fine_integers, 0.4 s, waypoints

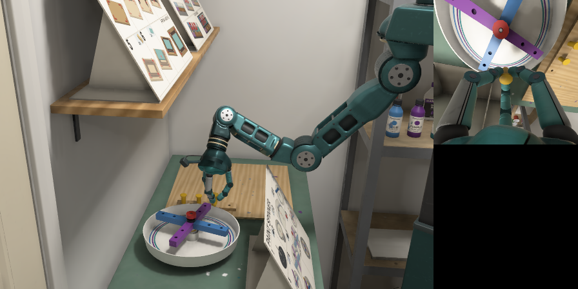R 467 297 172, 1 -1 -100, 30 -96 1, 11, tips 0 -14 153, 12 7 153, -12 7 152. Base. Camera -344 1258 869, 59 -71 -39, -76 -65 1
46717,29651,17165,30978,4681,112,1139,0,-1391,15262,1196,690,15326,-1235,713,15218,0,0,0

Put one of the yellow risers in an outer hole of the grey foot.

41447,32511,15584,30516,7282,89,0,0,-676,14947,250,43,14801,-385,263,14718,3,0,-4
